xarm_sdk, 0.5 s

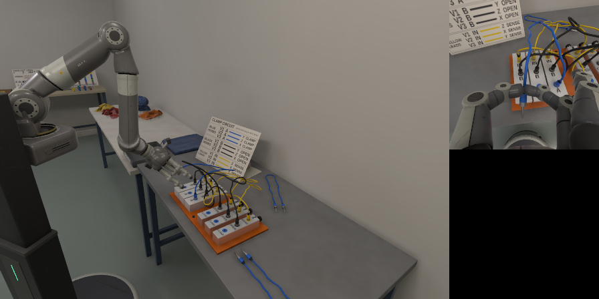R 405 -390 1026, 57 -48 -67, -70 -71 -9, 0, tips 0 -13 158, 30 100 175, 0 9 161, -30 98 175. Base. Camera -526 -967 1619, 86 32 -41, 36 -93 3
arm.set_servo_cartesian([405.3, -390.2, 1026.5, -172.4, -47.7, -49.9])
arm.set_gripper_position(0)
arm.move_thumb(0.0, -12.6, 158.2)
arm.move_index(30.3, 100.1, 174.5)
arm.move_middle(0.0, 9.3, 160.9)
arm.move_ring(-30.3, 98.4, 175.4)
base.move(0.0, 0.0, 0.0)

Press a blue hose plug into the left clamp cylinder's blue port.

arm.set_servo_cartesian([315.2, -453.0, 1021.1, -173.2, -68.4, -51.8])
arm.move_thumb(0.0, 3.3, 147.3)
arm.move_index(30.3, 100.1, 174.6)
arm.move_middle(0.0, -16.1, 142.6)
arm.move_ring(-30.3, 99.1, 174.9)
base.move(0.2, 0.0, 0.0)
